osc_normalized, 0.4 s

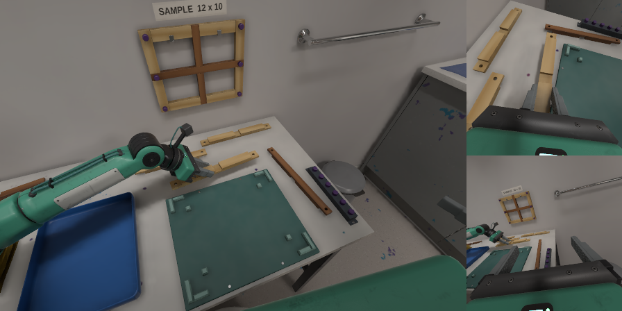R 251 -484 246, 95 29 -9, 28 -96 -4, 110. L 567 -34 59, 17 -67 -72, -97 -25 0, 29. Base. Camera 131 -19 573, 67 -15 -72, -22 -97 0

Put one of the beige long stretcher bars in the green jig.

[-0.002, 0.002, 0.001, 0.000, 0.000, 0.000, -1.00, -0.348, -0.022, 0.003, 0.005, -0.002, -0.150, 1.00, 0.000, 0.000, 0.000]
